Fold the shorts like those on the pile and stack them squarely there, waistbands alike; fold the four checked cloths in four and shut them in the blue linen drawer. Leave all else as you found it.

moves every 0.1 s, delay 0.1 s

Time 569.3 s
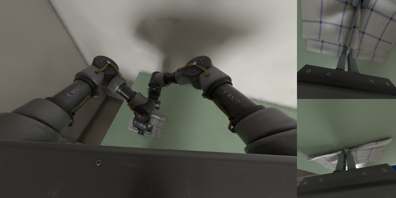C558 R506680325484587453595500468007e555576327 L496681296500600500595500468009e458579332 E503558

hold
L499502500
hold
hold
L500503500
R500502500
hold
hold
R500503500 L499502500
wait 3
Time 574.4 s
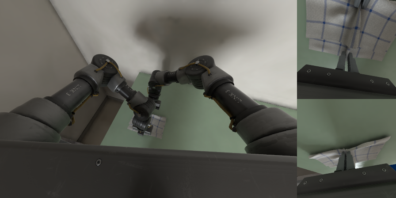C558 R506677325484587453595500468003e557575327 L496678296500600500595500468009e458578332 E503558

R500482500 L500483500499500500500
R500482500499500499500 L500482500
R500481500 L500481501
R500480500 L500479501500500500500
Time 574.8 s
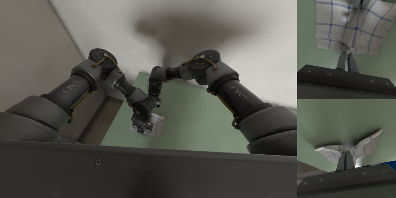C558 R506670325484587453595500468003e559570328 L496672296500600500595500468009e458572333 E503558

R501478500 L501478501
R501478500 L501478500
R501478500 L501479500
R501478500 L501478501
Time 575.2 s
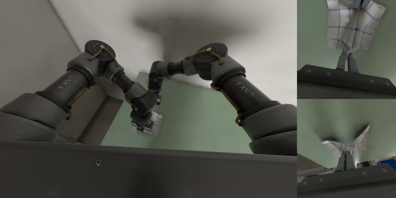C558 R506662325484587453595499468003e561565329 L496663297500600500595500468009e458565335 E503558

R501478500 L501479500
R501479501 L501479501e502479501
R501479501 L501480500e502477502
R501481500 L502481500
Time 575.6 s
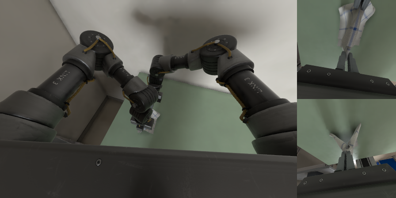C558 R507654325484587453595499468003e564559330 L497655297500600500595500468009e459558335 E503558

R502483500 L501482500
R502483501 L501483501
R502484501 L501485501
R501486501 L501487500
